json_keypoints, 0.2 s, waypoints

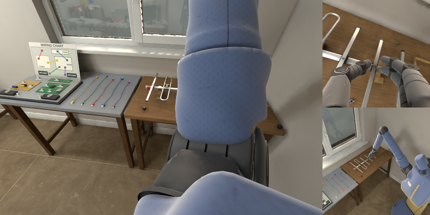R 275 -957 131, 14 -56 -82, -85 -48 19, 25, tips 0 -25 177, 15 21 178, -15 24 179. Base. Head -63 40. Camera 91 -84 653, 35 -68 -64, -89 -45 0
{"arm": {"points": [258.7, -890.6, 229.8, 294.1, -946.3, 127.1, 255.8, -968.0, 135.5], "thumb": [0.0, -24.6, 177.0], "index": [15.2, 21.3, 177.6], "middle": [-15.2, 24.2, 178.7]}, "base": [0.0, 0.0, 0.000], "head": [-1.099, 0.694]}

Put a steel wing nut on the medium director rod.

{"arm": {"points": [258.0, -890.1, 226.6, 292.4, -946.5, 124.1, 256.1, -967.1, 132.1], "thumb": [0.0, -22.8, 176.7], "index": [15.2, 22.3, 177.7], "middle": [-15.2, 21.2, 177.7]}}
